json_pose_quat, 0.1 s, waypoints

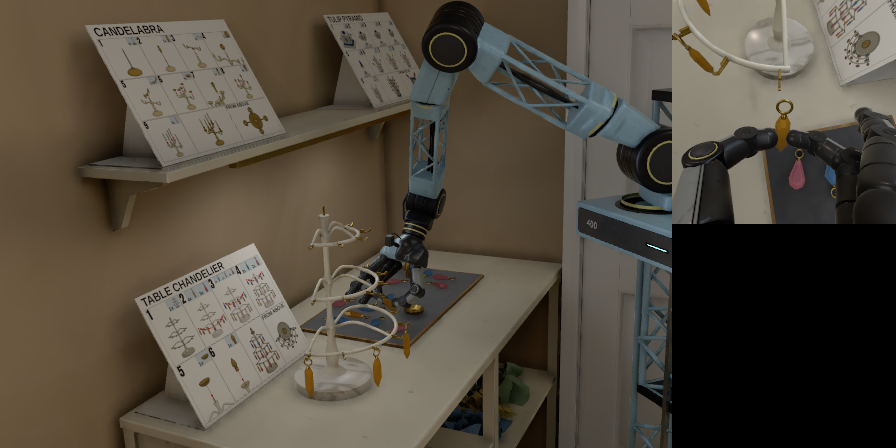R 555 -325 113, 50 25 -83, 49 -87 3, 9, tips 0 -20 158, 30 100 174, 0 13 161, -30 99 174. Base. Camera 1190 1319 788, -29 -92 -26, -95 31 -5
{"arm": {"position": [0.555, -0.325, 0.113], "rotation": [0.061, -0.924, -0.247, -0.285], "gripper": 0.009, "thumb": [0.000, -0.020, 0.158], "index": [0.030, 0.100, 0.174], "middle": [0.000, 0.013, 0.161], "ring": [-0.030, 0.099, 0.174]}, "base": [0.000, 0.000, 0.000]}

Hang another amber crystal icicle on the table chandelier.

{"arm": {"position": [0.557, -0.322, 0.113], "rotation": [0.062, -0.924, -0.251, -0.283], "gripper": 0.000, "thumb": [0.000, -0.016, 0.156], "index": [0.030, 0.101, 0.173], "middle": [0.000, 0.008, 0.158], "ring": [-0.030, 0.101, 0.173]}, "base": [0.000, 0.000, -0.001]}
